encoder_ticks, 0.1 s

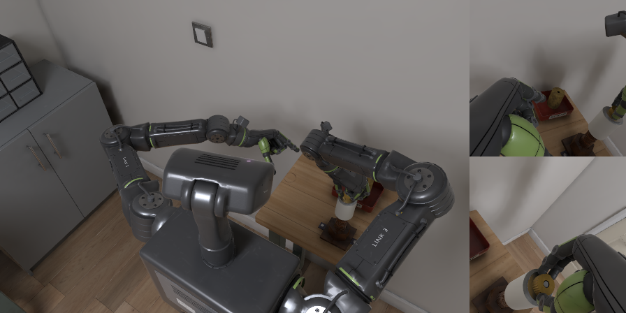R joints 117 15 -115 101 93 -101 147, 461 -109 226, 0 0 -100, 36 -93 0, 22, tips 10 29 124, 24 65 125, 6 67 125, -10 43 56, -22 42 51. L joints 75 65 -74 122 82 -34 70, 452 93 263, -10 -78 -61, -99 13 0, 70, tips 15 12 123, 15 -102 125, 6 -44 74, -10 -40 66, -22 -39 60. Torso joints 442. Base. Camera -241 -273 1146, 52 42 -74, 57 -82 -7
3380,2220,745,3198,3106,899,3716,22,10,29,124,24,65,125,6,67,125,-10,43,56,-22,42,51,2904,2786,1201,3440,2976,1658,2840,70,15,12,123,15,-102,125,6,-44,74,-10,-40,66,-22,-39,60,442,0,0,2048

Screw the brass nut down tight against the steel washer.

3368,2184,733,3112,3194,857,3826,7,16,38,121,23,61,124,6,62,123,-10,42,56,-21,42,51,2903,2785,1200,3440,2972,1658,2842,71,16,12,123,15,-105,124,6,-44,74,-10,-40,66,-22,-39,60,443,0,0,2048
